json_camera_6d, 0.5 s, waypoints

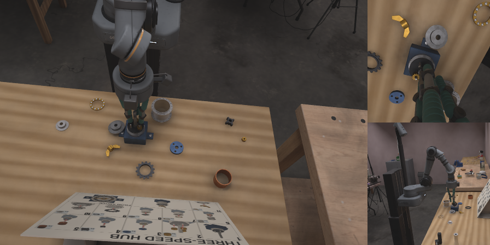R -148 -18 814, -12 51 85, -85 -50 18, 23. Base. Camera 795, 12 -51 -85
{"arm": {"position": [-0.148, -0.018, 0.814], "rotation": [-0.519, 0.700, -0.491, -0.847, -0.500, 0.182], "gripper": 0.023}, "base": [0.000, 0.000, 0.000]}

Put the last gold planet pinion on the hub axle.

{"arm": {"position": [-0.122, -0.059, 0.746], "rotation": [-0.456, 0.719, -0.524, -0.883, -0.438, 0.168], "gripper": 0.023}, "base": [0.000, 0.000, 0.000]}
